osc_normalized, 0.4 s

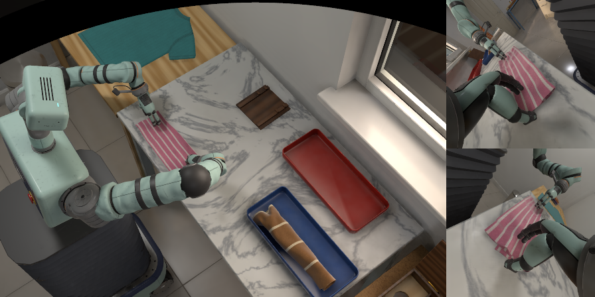R 444 -151 22, -1 3 -100, -7 100 3, 50, tips 13 8 104, 18 70 105, 3 71 105. L 426 139 22, 0 -3 -100, -6 100 -3, 50, tips 12 -8 104, 18 -70 105, 3 -70 106. Base. Camera 78 -982 1694, 26 44 -86, 83 -56 -4

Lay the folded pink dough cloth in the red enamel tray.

[-0.006, 0.002, -0.063, 0.000, 0.000, 0.000, -0.24, 0.000, 0.000, 0.000, 0.000, 0.000, 0.000, 0.000, 0.000, 0.000, -0.006, 0.002, -0.062, 0.000, 0.000, 0.000, -0.25, 0.000, 0.000, 0.000, 0.000, 0.000, 0.000, 0.000, 0.000, 0.000, 0.000, 0.000, 0.000]
